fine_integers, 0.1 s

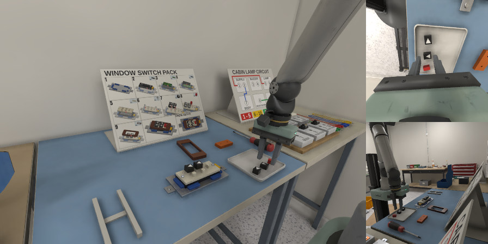R 353 -216 42, 0 0 -100, 98 19 0, 32. Camera 91 307 346, 76 -54 -36, -56 -82 6
35336,-21648,4245,-19929,-24264,-2,3208

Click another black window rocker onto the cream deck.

35377,-21558,4046,-19823,-24351,-2,3208
